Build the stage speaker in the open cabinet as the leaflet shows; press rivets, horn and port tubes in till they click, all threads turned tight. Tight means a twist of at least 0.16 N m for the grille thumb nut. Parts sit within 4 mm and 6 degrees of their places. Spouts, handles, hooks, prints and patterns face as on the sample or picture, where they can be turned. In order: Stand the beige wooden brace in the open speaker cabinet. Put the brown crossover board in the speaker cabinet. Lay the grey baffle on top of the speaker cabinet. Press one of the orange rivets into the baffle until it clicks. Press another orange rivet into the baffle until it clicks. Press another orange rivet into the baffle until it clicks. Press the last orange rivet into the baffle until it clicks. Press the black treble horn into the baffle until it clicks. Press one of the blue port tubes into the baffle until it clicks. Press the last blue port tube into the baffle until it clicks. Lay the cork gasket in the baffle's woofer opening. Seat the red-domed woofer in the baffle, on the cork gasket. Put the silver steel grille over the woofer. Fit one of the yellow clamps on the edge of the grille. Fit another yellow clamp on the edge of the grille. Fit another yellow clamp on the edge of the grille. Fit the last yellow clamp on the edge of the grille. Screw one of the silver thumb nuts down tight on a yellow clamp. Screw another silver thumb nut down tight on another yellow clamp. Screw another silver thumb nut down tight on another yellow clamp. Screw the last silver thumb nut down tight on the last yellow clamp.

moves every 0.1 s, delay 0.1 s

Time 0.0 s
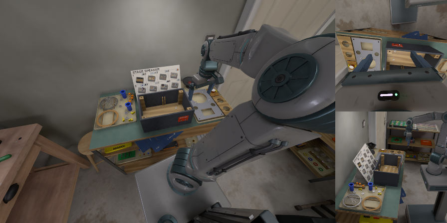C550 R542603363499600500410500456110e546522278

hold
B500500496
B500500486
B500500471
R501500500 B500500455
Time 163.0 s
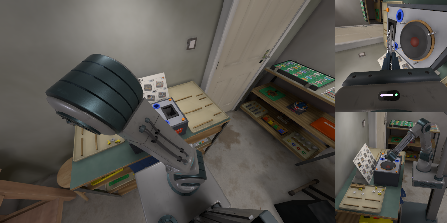C550 R455615347567551555462586467004e476530282

R500502501
hold
hold
hold
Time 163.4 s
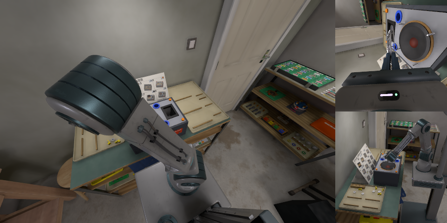C550 R455616347567551554461586467004e476530282

R497506497502500498500
R495512494504500496500
R493515492504499495500e477513492
R493515493504499495500
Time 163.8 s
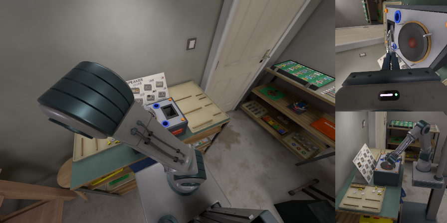C550 R453619345569546557465589470004e470534280

R494518494506500493500
R494522495507500492500
R494522495507500491500
R495518496506500493500
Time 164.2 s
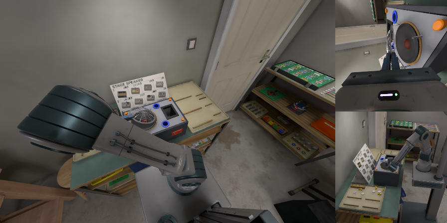C550 R451628343573533560475594478004e458543277

R496519497502500499500
R496521497498500504500
R497523497497500505500
R497524497
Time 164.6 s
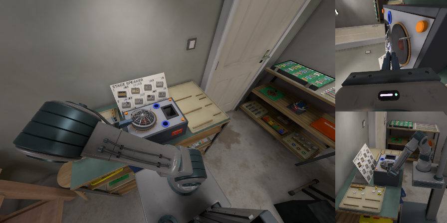C550 R449636341573531561475595480004e452548277

R498522498
R499517499497500502511
R500510500
R499503500497500503500
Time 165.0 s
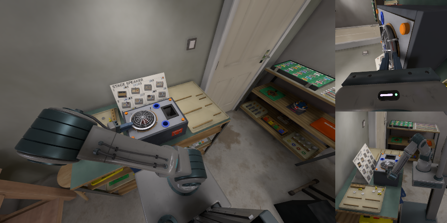C550 R448642340573533561475595479016e449552277

R498500499496500505500
R497501498494500507500
R497501497492500510500
R497502497490500513500
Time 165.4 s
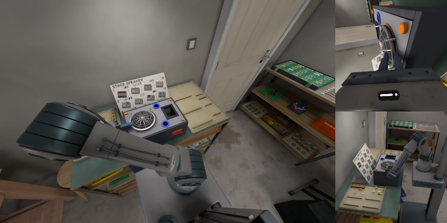C550 R447643340569543558467590472016e453548278

R499501499489500513500
R500501501490500513500
R501502501490500513500
R500502501490500513500
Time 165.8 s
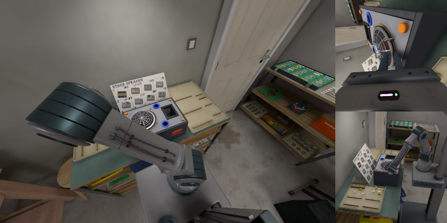C550 R447643340559563550451578460016e462539283

R502501502489500513500
R504501504489500513500
R504500504492500509500
R504500503
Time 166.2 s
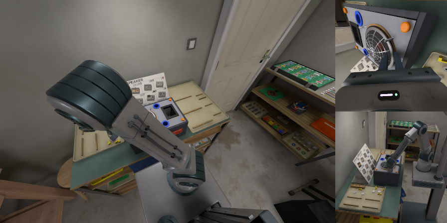C550 R447643341547578540440562450016e471533287

hold
hold
R499499499
R497499497
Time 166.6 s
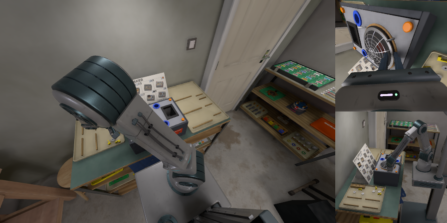C550 R448643341547579539440562449016e472533287

R496499497
hold
R500500500
hold
hold
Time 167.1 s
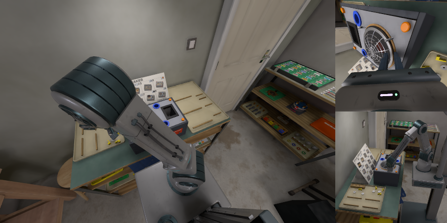C550 R447643340547579539440562449016e472533287

R500495500
R501491501
R506492505
R511497509
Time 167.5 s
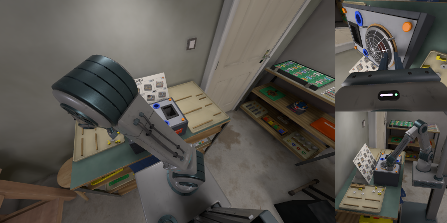C550 R448641341547579540440562449016e474532287

R510502507
R505504503
R502503500500501500500
hold
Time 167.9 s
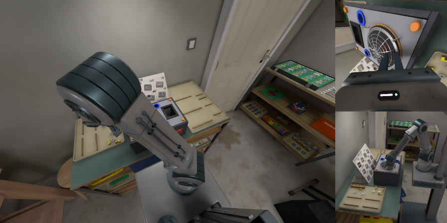C550 R450641343547579540439562450016e474532288

R502502500500502500500
R503502500
hold
R502501500
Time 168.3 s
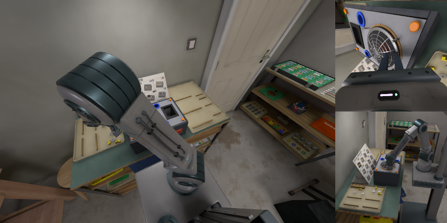C550 R451641343548579539439562451016e474532288

R502498500
R501496500
R501496500
hold
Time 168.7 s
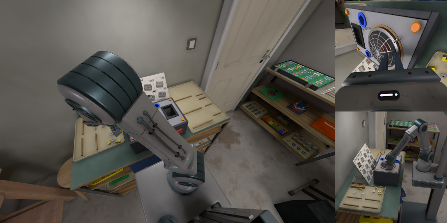C550 R451640343548579539439562451016e475531288

hold
hold
R500497500
R499493500
R497490500499502501500
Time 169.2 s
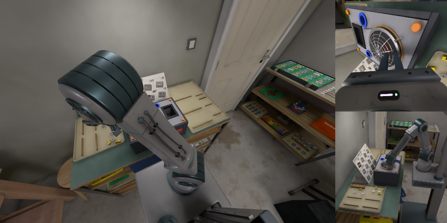C550 R451639343548579539439562451016e476531287

R493489498498505503527
R487493497497508505500
R481497495496511506500
R476504494495514507500
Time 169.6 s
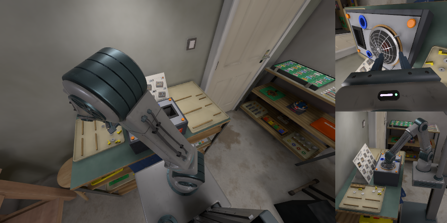C550 R446636341547583531430556455043e476531289

R473508493494516508500
R473510493494517508500
R474511493493517509500
R476512493493517509500
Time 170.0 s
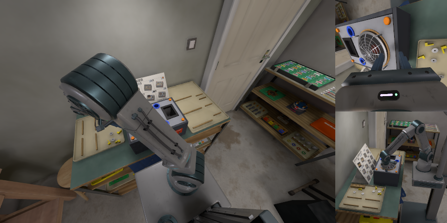C550 R435639338542590512416544469043e470535293

R476513494494518509500
R477514494494517509500
R478515495494517509500
R479516495494517509500
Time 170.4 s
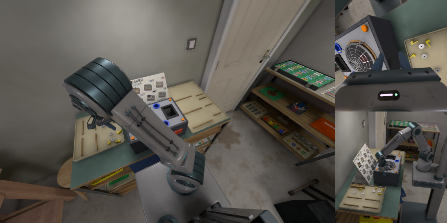C550 R425645336532595495406531487043e466539298

R479517495494517509500
R479517496494517509500
R481518497494517509500
R482519498494518509500
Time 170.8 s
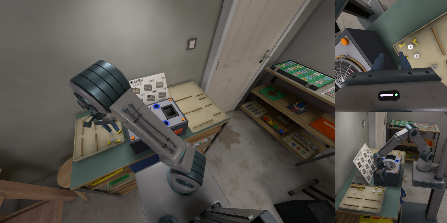C550 R417652334517597480402519509043e464543303

R482521497494517509500
R482521498494517509500
R483522499494517509500
R484523499494517509500e496511515
